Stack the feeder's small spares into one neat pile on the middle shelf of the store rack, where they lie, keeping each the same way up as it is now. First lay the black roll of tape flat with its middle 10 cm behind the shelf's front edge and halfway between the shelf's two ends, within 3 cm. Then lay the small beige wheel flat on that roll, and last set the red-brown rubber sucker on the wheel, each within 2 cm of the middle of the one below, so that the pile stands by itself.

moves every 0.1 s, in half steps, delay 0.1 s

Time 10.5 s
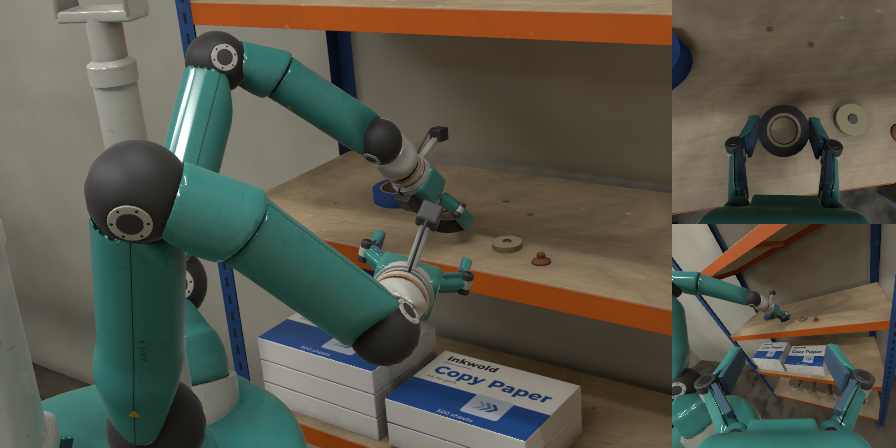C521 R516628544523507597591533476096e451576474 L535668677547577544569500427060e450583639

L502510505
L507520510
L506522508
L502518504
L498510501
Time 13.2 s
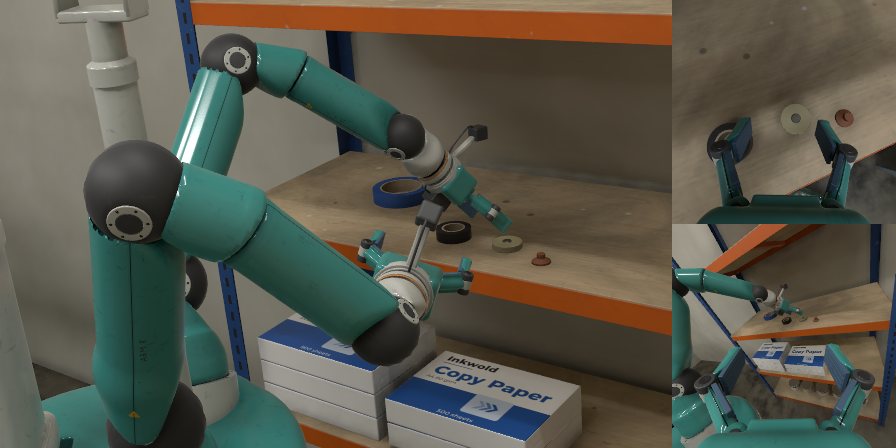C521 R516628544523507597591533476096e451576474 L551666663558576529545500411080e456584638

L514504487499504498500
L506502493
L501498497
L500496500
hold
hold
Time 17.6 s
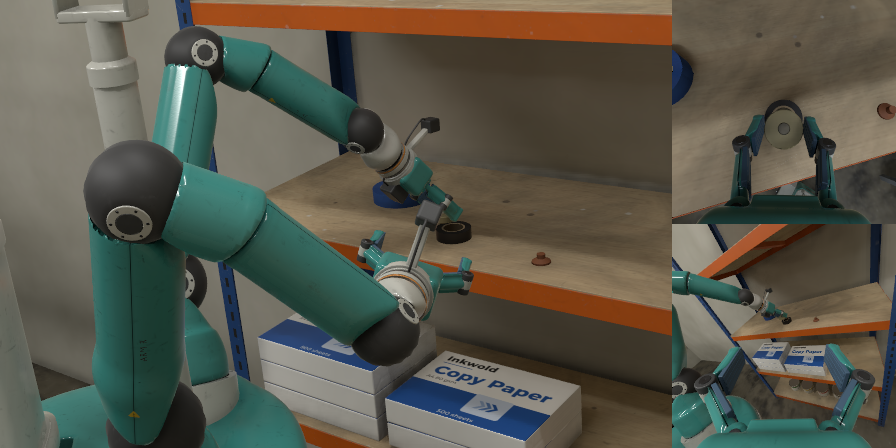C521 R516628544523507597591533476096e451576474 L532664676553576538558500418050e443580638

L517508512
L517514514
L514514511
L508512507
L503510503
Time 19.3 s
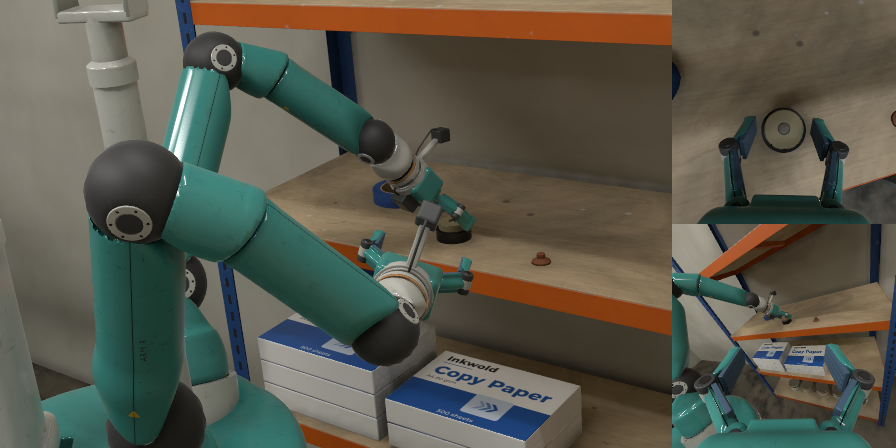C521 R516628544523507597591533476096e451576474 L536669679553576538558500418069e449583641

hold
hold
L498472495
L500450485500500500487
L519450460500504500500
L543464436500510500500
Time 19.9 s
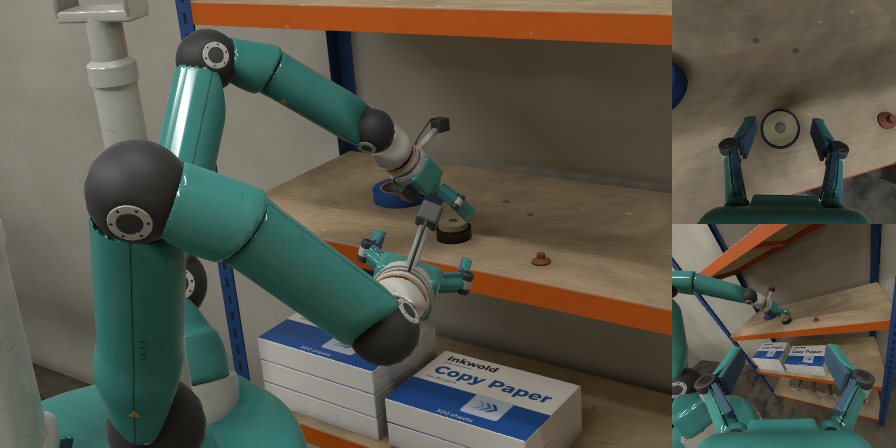C521 R516628544523507597591533476096e451576474 L537663676553576538558500418067e447581639

L564482423500518500500
L571494419500526500500
L567500421499528498500
L563506425499526498500
L554514436499522498500
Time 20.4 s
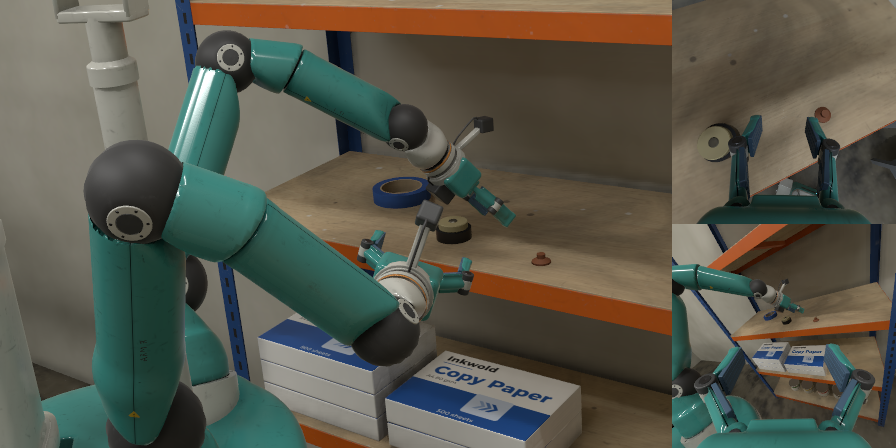C521 R516628544523507597591533476096e451576474 L554660655560576526540500408056e455582635

L545518449500518500500
L533516461500510500500
L523512470499506498500
L514506483
L506500493
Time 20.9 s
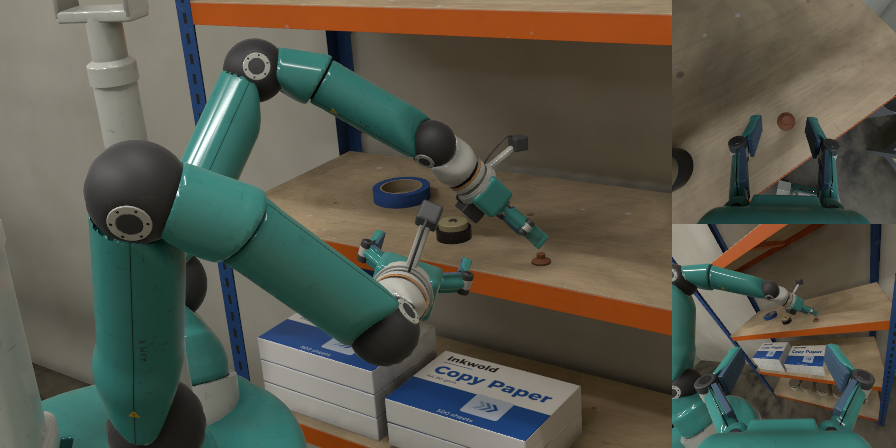C521 R516628544523507597591533476096e451576474 L564665643562576519529500404056e465586633

hold
hold
L507508501
L515520504
L515524504
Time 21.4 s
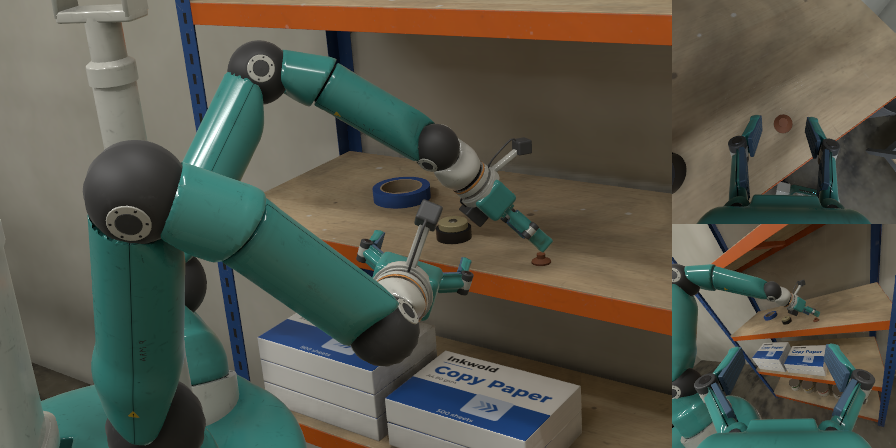C521 R516628544523507597591533476096e451576474 L566667643563576519529500404056e466587633

L510520502
L503514501
L498506501
hold
hold
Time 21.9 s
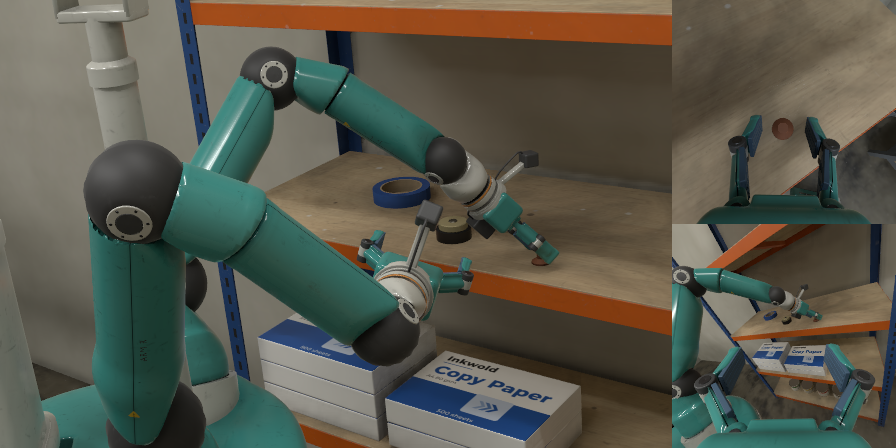C521 R516628544523507597591533476096e451576474 L568672643563576519529500404056e470590634

L500496500
hold
L500496500500500500460
L500496500500500500460
L498496501500500500460
L497496499500500500460
L497496499500500500460
L500496500500500500469
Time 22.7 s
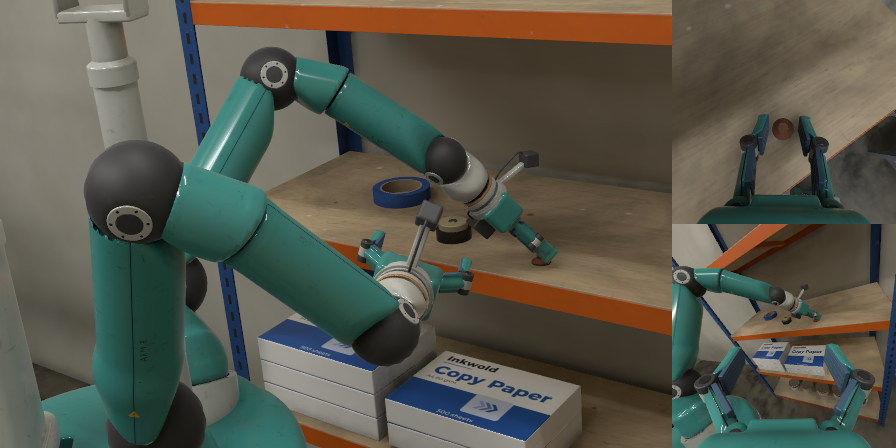C521 R516628544523507597591533476096e451576474 L568672643563576519529500404031e470590634

hold
hold
hold
hold
L498474501
L496448502
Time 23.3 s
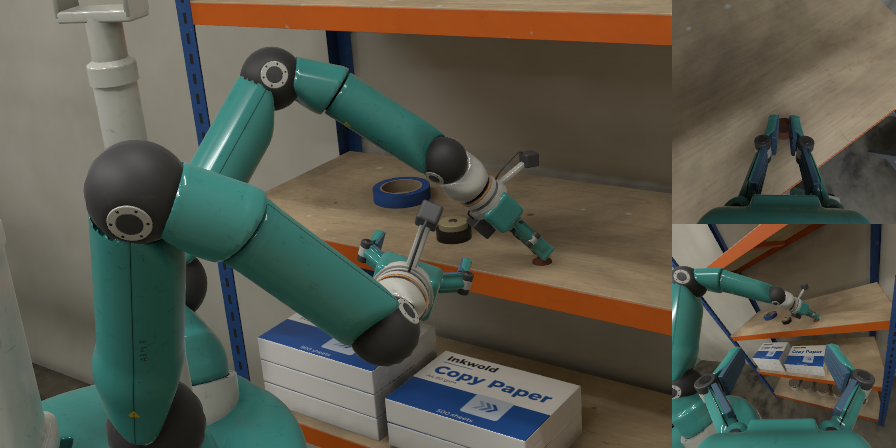C521 R516628544523507597591533476096e451576474 L568672643563576519529500404013e470590634

L488426508500496500500
L477418517500490500500
L454442539500486500500
L431472560500482500500
L421490569500478500500
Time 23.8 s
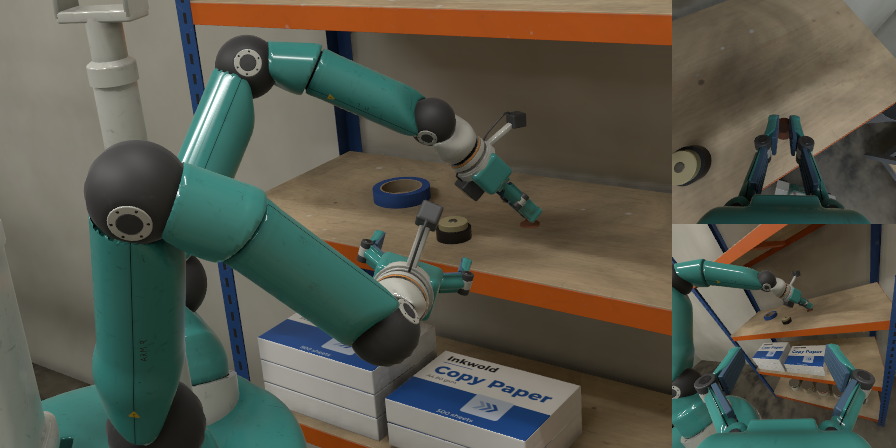C521 R516628544523507597591533476096e451576474 L562656648561576523535500406013e460583633

L421496567500476500500
L423500563501478502500
L428502559501480502500
L438506552501484502500
L449508543500488500500
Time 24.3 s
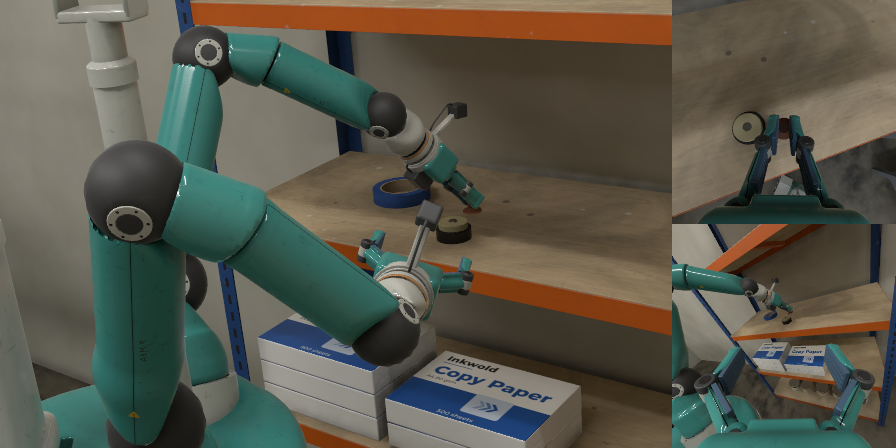C521 R516628544523507597591533476096e451576474 L541656666556575535553500415013e445579635

L460506533
L471504524
L482502515501498502500
L490500507
hold
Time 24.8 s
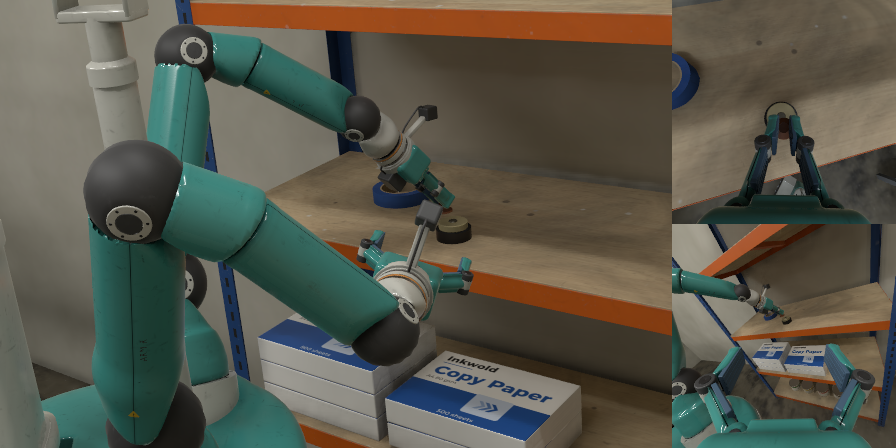C521 R516628545523507597591533476096e451576474 L532658675554576538558500418013e440578636

hold
L500496500
hold
L501498502
L510502507
L517508514
L520512515
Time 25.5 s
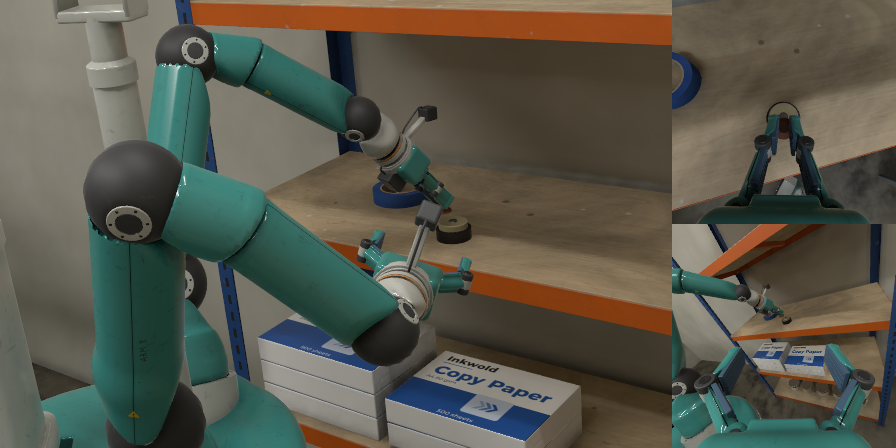C521 R516628544523507597591533476096e451576474 L532658675553576538558500419013e441579637

L517514514
L510512508
L503512503
L501508502
hold
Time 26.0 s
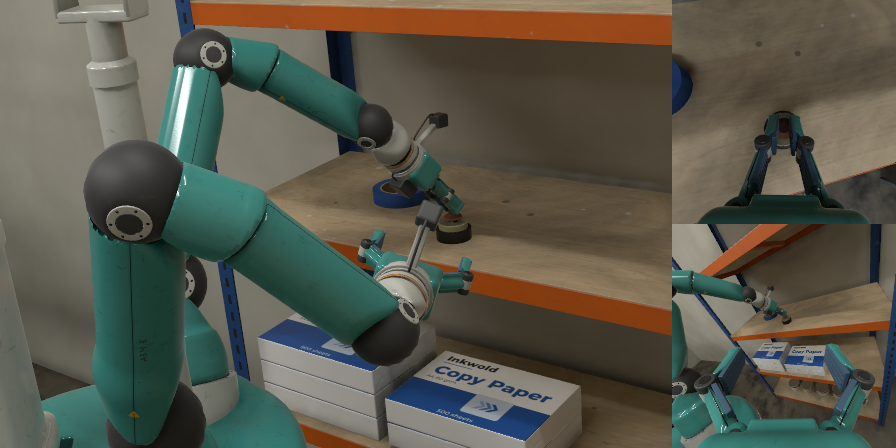C521 R516628544523507597591533476096e451576474 L536663678553576538558500419013e446581639

L500500500
hold
hold
hold
L497496499500500500519
hold
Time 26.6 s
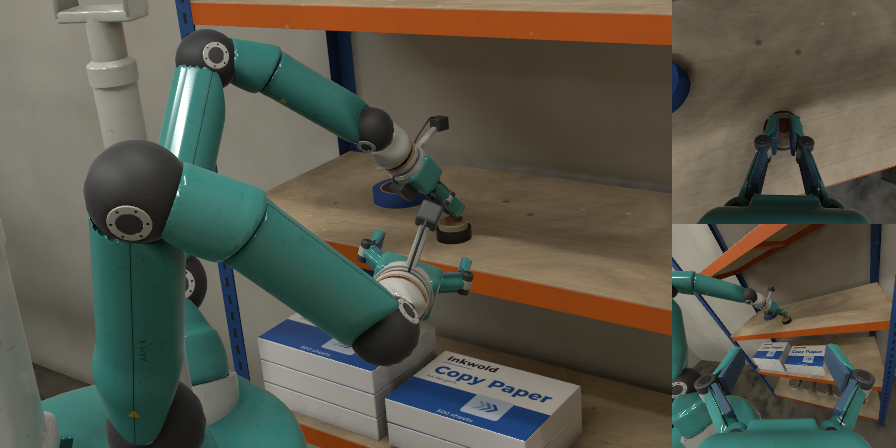C521 R516628544523507597591533476096e451576474 L536664679553576538558500419013e447582639

hold
hold
hold
hold
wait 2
L493478494
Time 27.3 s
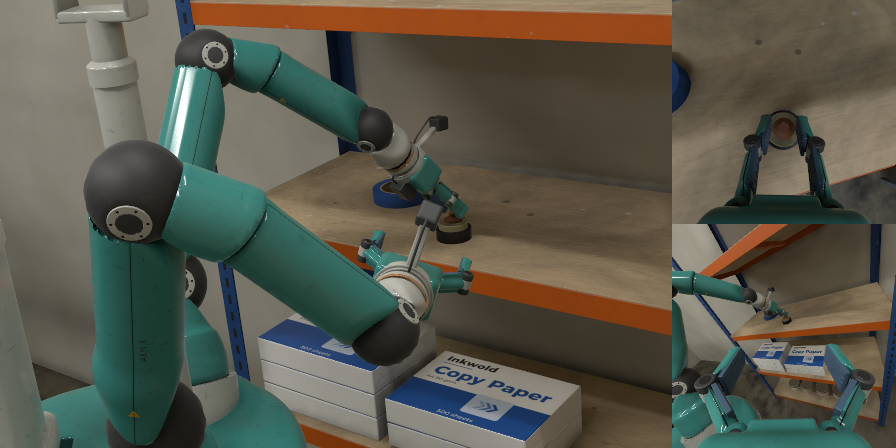C521 R516628544523507597591533476096e451576474 L536664678553576538558500419032e447581639

L483458486500500500540
L464446470500500500540
L449448455500500500540
L439462442500500500540
L433480434500500500540
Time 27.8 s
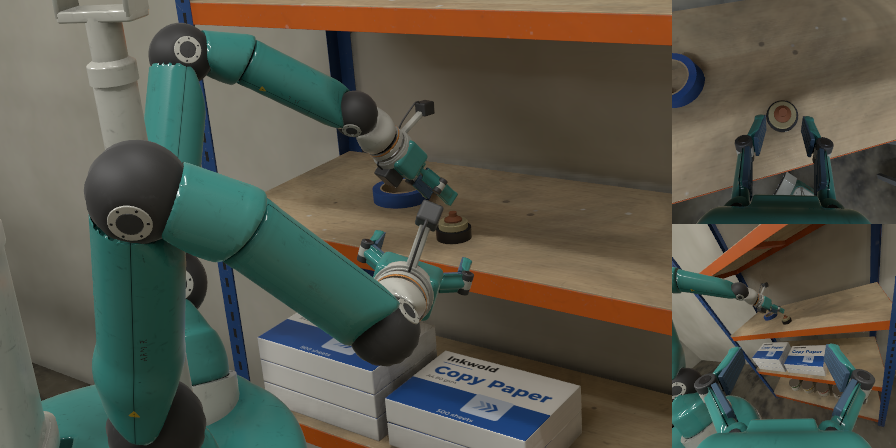C521 R516628544523507597591533476096e451576474 L529654672553575538558500419052e436577634

L433488434500500500530
L437490439
L446490450498500501500
L458492460
L475496474
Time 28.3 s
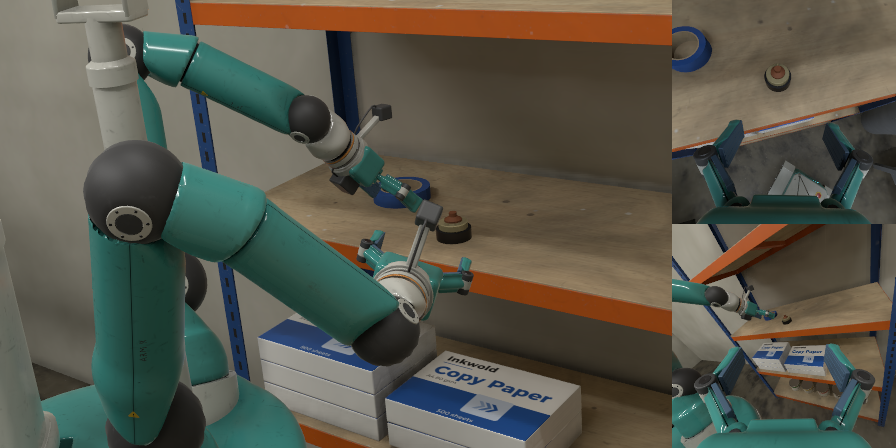C521 R516628544523507597591533476096e451576474 L513651657554575539558500419096e416574627

L487498486
L495498494
hold
hold
hold
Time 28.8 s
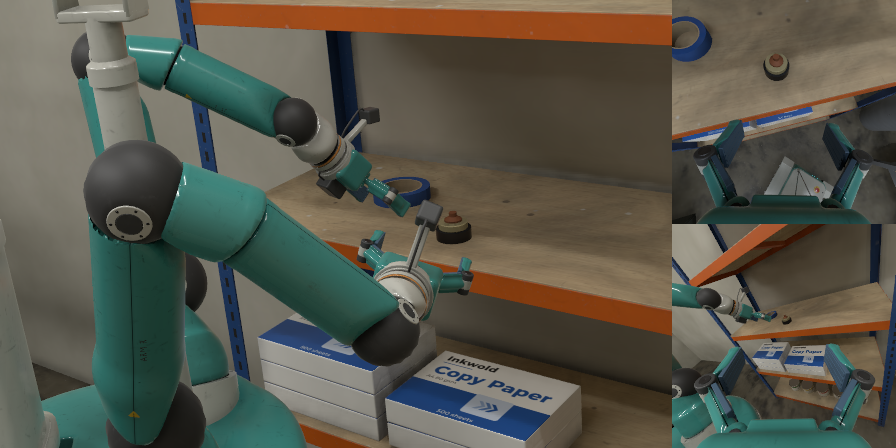C521 R516628544523507597591533476096e451576474 L508650652553576538558500419096e412575627

hold
hold
hold
hold
hold
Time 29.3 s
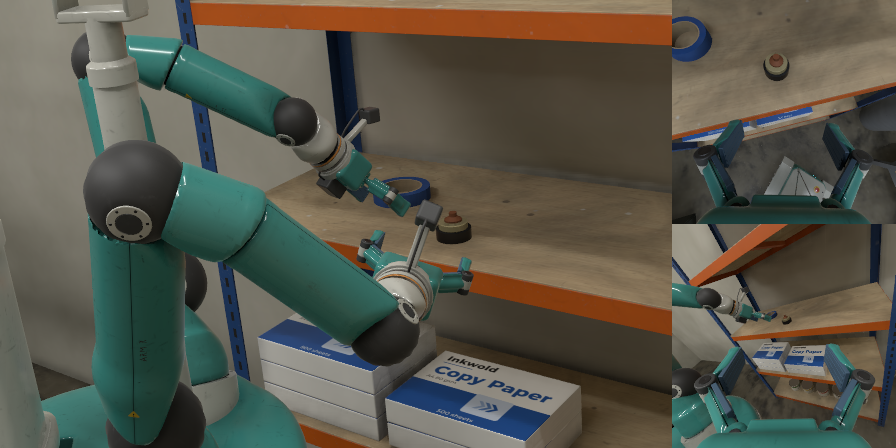C521 R516628544523507597591533476096e451576474 L508650652553576538558500419096e412575627

hold
hold
hold
hold
hold
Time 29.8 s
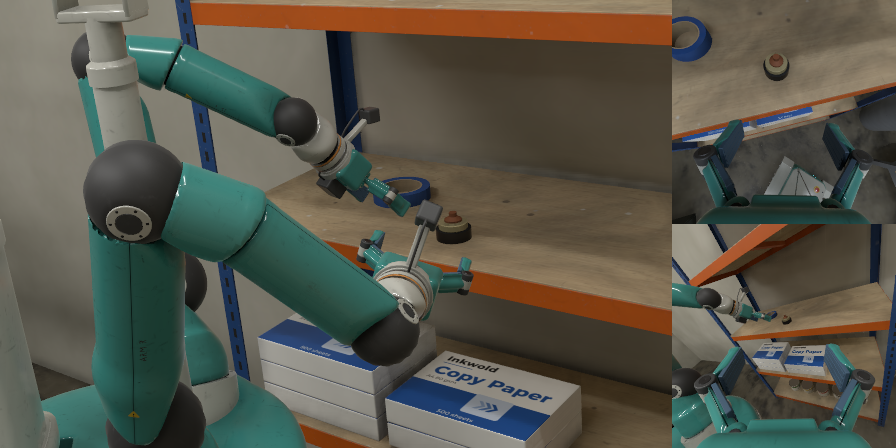C521 R516628544523507597591533476096e451576474 L508650652553576538558500419096e412575627

done
